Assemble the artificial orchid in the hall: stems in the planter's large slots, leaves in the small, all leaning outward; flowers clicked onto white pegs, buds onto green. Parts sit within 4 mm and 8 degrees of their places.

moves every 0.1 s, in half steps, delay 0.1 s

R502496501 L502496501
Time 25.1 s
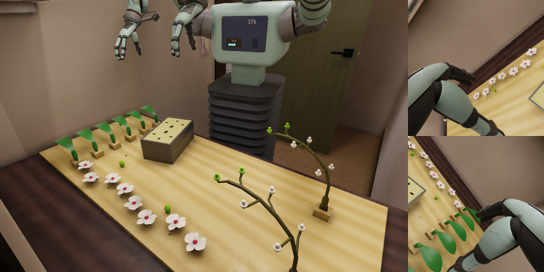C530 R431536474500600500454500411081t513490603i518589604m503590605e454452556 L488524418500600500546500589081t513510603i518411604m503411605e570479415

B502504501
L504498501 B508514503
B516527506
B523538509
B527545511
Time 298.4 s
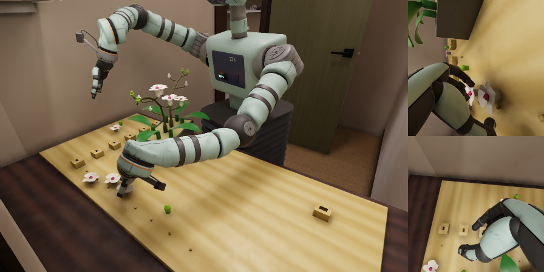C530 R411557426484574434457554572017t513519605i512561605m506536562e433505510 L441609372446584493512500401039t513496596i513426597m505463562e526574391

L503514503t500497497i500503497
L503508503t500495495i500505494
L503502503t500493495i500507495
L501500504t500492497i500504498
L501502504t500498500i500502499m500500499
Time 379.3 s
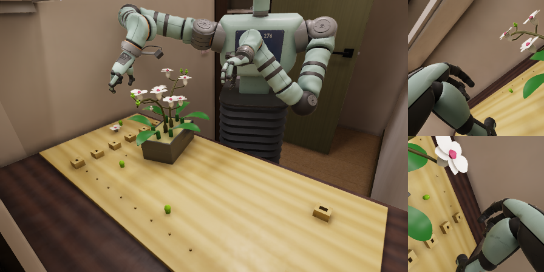C530 R430557436474593526447509415039t513504597i513574597m505536563e426504513 L518554428473588461539548579039t513496596i513425597m505464562e591577446

R446540551509534510500
R446542553509534510500
R448546552509532510500
R453550553507532510500
R455554554505532509500
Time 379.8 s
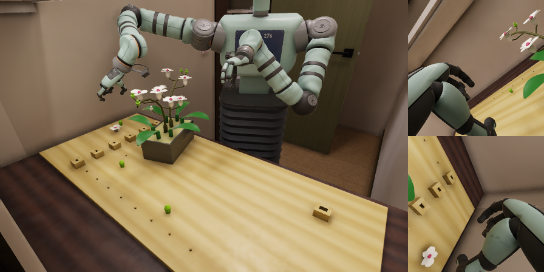C530 R414570450477588542423510437039t513504597i513574597m505536563e426505516 L518554428473588461539548579039t513496596i513425597m505464562e591577446

R457556554505532509500
R461560551505534509500
R468566549502534508500
R474570547502532508500
R481570541502530508500
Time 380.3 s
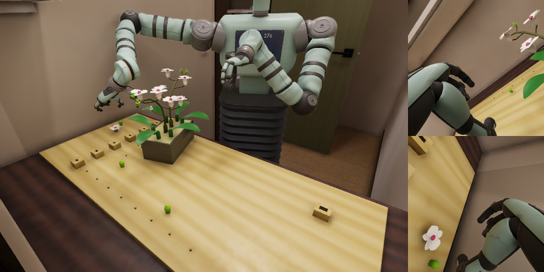C530 R403588465485585551407505465039t513504597i513574597m505536563e425510515 L518554428473588461539548579039t513496596i513425597m505464562e592577446

R489568532500528506500
R494558523499524504500
R498546515499518504500
R503532510499512502500
R503518503499506502500
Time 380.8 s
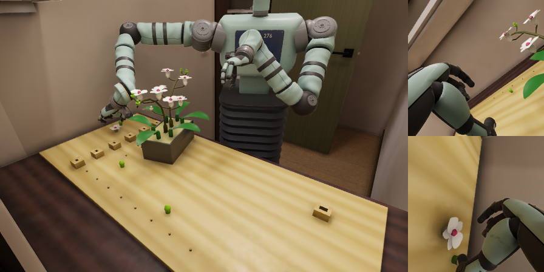C530 R400605471493584554401500487039t513504597i513574597m505536563e424520510 L518554428473588461539548579039t513496596i513425597m505464562e592577446

R502506501
R502498501500500500500
R502496501
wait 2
R502502501
R504508501500498500500
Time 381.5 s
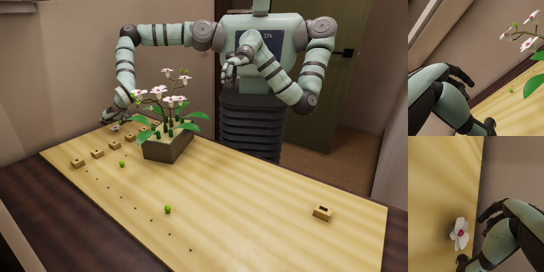C530 R401607471494584554401500488039t513504597i513574597m505536563e424522509 L518554428473588461539548579039t513496596i513425597m505464562e592577446

R504518501
R502524501
R502520501e501512489
R502514501t500503497i500497497e501508489
R502508501t500505494i500495494
